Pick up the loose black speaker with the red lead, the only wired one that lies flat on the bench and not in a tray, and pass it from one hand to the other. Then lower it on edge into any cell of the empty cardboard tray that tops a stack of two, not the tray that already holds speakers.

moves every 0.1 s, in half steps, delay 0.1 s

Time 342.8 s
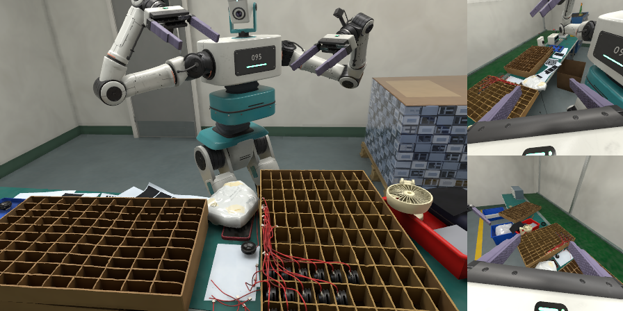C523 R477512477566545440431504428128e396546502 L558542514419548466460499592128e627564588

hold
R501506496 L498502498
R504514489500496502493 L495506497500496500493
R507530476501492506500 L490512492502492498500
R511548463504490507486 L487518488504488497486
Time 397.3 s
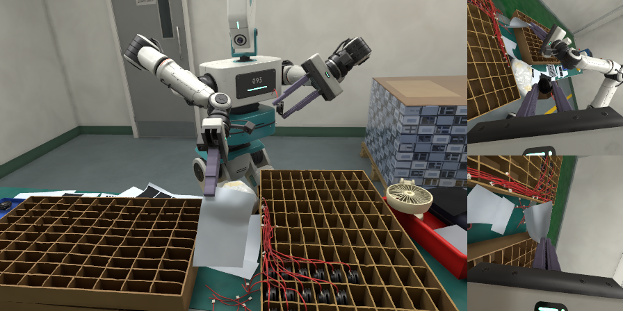C523 R481589395490553416494415447002e432518488 L529561463417554487444419519035e583554541

hold
hold
hold
hold
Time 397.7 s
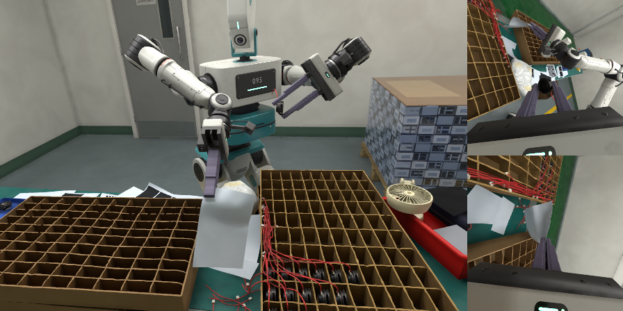C523 R481589395489553416494415447002e432518488 L529561463417554487444419519035e583554541

hold
hold
R500494498498500500500
R499488494496500501500
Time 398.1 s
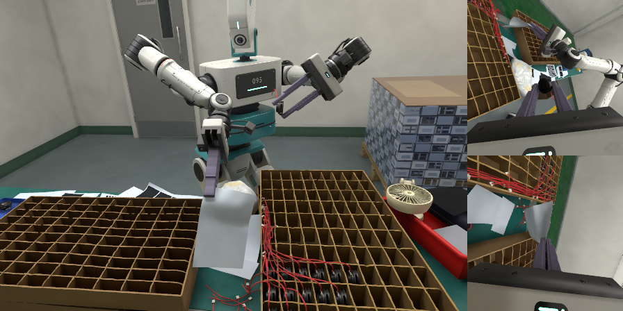C523 R481588395489553416494415448002e432518488 L529561463417554487444419519035e583554541

R498478488494502501500
R497470484492504500500e497506496
R496460478488506500500e492514493
R490454471486506503500e497508495
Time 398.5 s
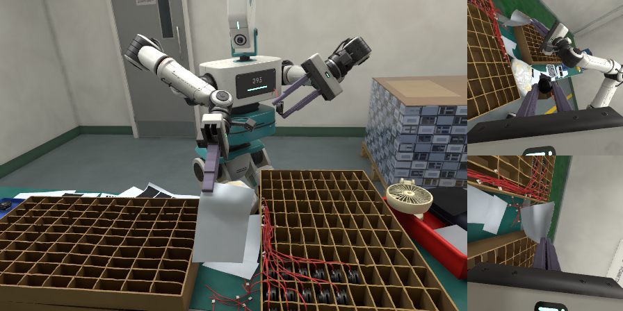C523 R480582392487547413493412453002e432519488 L529561463417554487444419519035e583554541

R482458471486506503500e502500500
R474466473488508502500e502500500
R462480473490512502500e500504498
R452490473492514502500e499506496
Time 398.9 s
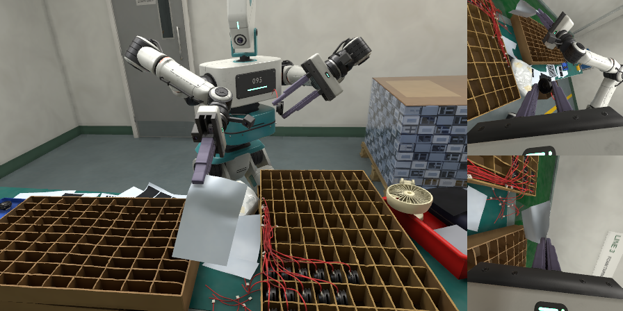C523 R474575386480540410492408461002e432519488 L529561463417554487444419519035e583554541

R444496475492514502500
R442498475492514502500
R442500475494514501500
R442502475494514501500
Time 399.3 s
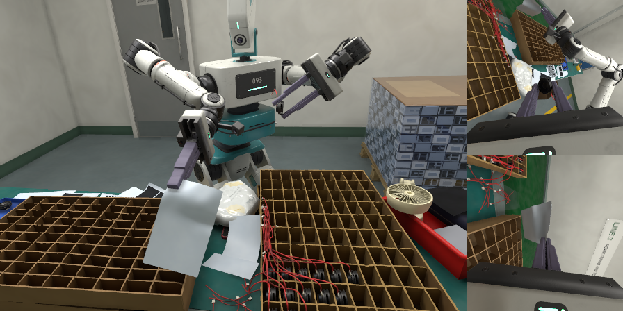C523 R462574380470535411489406467002e431521487 L529561463417554487444419519035e583554541

R445504479494514501500
R452508484496512503500
R463514491498510500500
R473522499500508500500
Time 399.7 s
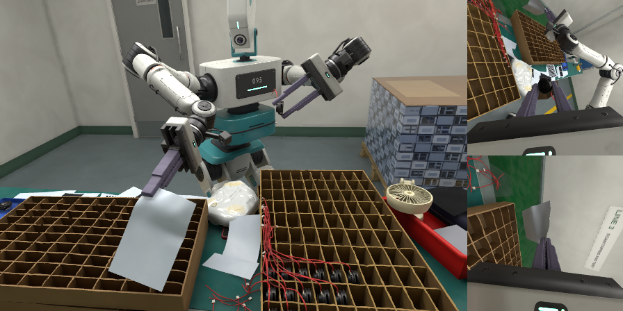C523 R452576377462532413487405471002e430524485 L529561463417554487444419519035e583554541

R485532507502504500500
R497536513504502499500
R504538518504500497500
R506540519504500497500e504502497
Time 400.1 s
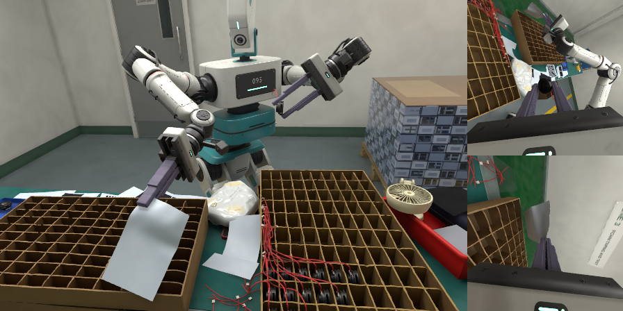C523 R450583379461534415486406469002e430526485 L529561463417554487444419519035e583554541

R504540520505500497500e505500497
R504538520508500498500
R504536520507500496500
R504534522507500496500
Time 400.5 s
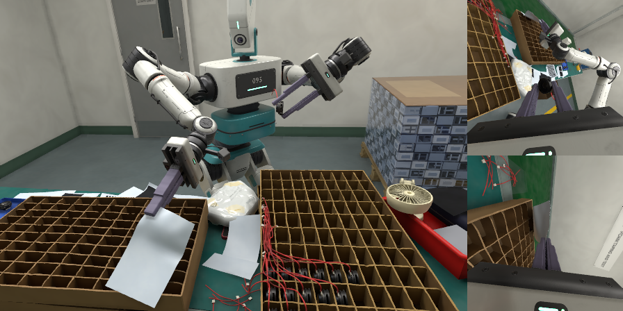C523 R451592383461539416484408465002e430526484 L529561463417554487444419519035e583554541

R505532523509500496500
R505530523509500496500 L500500500
R505530523509500496500
R505530523509500496500
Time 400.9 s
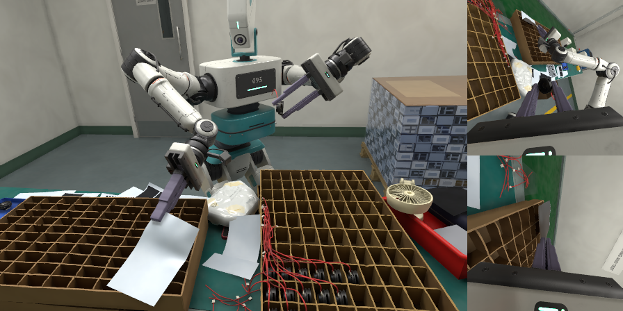C523 R452599388463545419481411459002e429527484 L529561463417554487444419519035e583554541

R505530523511500496500
R505528523511500494500
R504528522509500494500
R504528522509500496500
